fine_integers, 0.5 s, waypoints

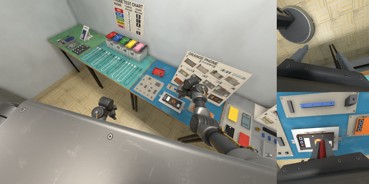R 591 -238 100, 1 -1 -100, -19 -98 1, 16. L 309 287 63, 0 0 -100, 80 60 0, 94. Base. Camera 115 18 841, 50 13 -86, 26 -97 0
59137,-23823,10010,31210,-2929,156,1601,30914,28743,6336,13971,28123,14,9423,0,0,0

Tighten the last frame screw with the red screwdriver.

59173,-23949,9803,31318,1870,62,45,30924,28730,6338,13970,28125,13,9423,-4,-2,-1
